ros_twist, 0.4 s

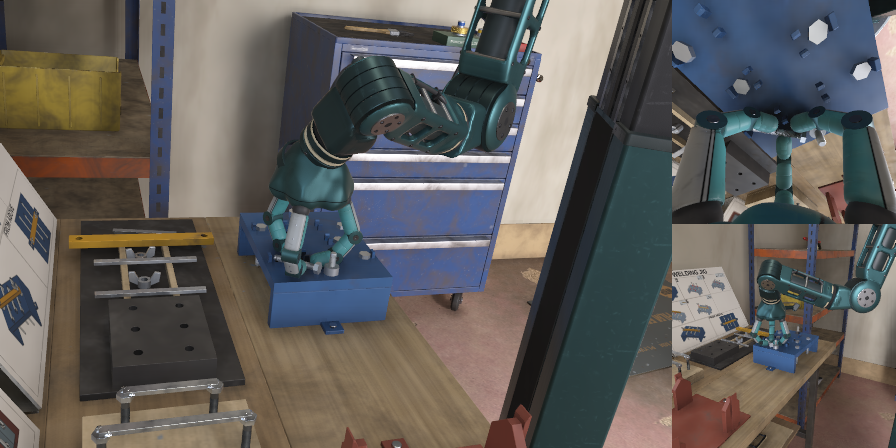R 305 260 59, 0 0 -100, -81 59 0, 18, tips 0 -17 136, 15 9 136, -15 9 136. Base. Camera 213 987 442, 7 -91 -40, -98 -14 13

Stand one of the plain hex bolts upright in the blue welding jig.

twist: {linear: {x: 0.000, y: 0.000, z: 0.000}, angular: {x: 0.00, y: 0.00, z: 0.00}}
gripper: {position: 0.009}
thumb: {thumb_x: 0.000, thumb_y: 0.012, thumb_z: -0.001}
index: {index_x: -0.012, index_y: -0.006, index_z: -0.001}
middle: {middle_x: -0.001, middle_y: -0.001, middle_z: 0.000}
cmd_vel: {linear: {x: 0.000, y: 0.000}, angular: {z: 0.000}}
